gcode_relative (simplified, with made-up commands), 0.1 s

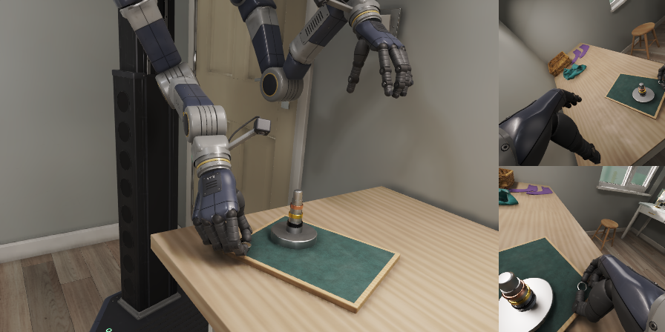R 522 -250 8, 37 24 -90, 55 -84 0, 8, tips 17 30 106, 18 62 108, 7 44 74, -10 40 66, -21 39 60. L 548 69 260, 3 -10 -99, -91 41 -7, 96, tips 15 12 123, 21 -106 124, 4 -106 125, -13 -107 122, -28 -104 102. Base. Camera 888 -683 323, -62 73 -29, 75 66 6

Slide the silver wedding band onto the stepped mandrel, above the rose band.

T1 G91 G1 X0.0 Y0.0 Z0.0 A0.0 B0.0 C0.0 S3.3
T1 M100 (thumb) -0.1 1.2 0.0
T1 M100 (index) 0.3 -1.7 0.1
